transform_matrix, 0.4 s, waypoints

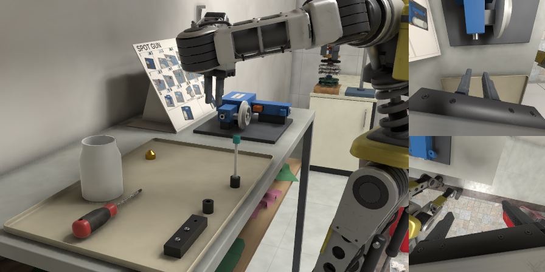R 330 -309 221, 0 0 -100, 71 -71 0, 110. L 418 197 126, 1 0 -100, -100 -6 -1, 25. Base. Camera -328 1050 391, 64 -70 -31, -74 -68 1
right matrix: 0.709 0.705 0.000 0.330 0.705 -0.709 0.000 -0.309 0.000 0.001 -1.000 0.221; gripper: 0.110
left matrix: 0.061 -0.998 0.014 0.418 -0.998 -0.061 0.002 0.197 -0.001 -0.014 -1.000 0.126; gripper: 0.025
base: 0.000 0.000 0.000

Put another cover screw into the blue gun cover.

right matrix: 0.709 0.705 0.001 0.330 0.705 -0.709 -0.001 -0.309 -0.001 0.001 -1.000 0.221
left matrix: 0.568 -0.823 0.002 0.372 -0.823 -0.568 0.006 0.259 -0.004 -0.005 -1.000 0.122
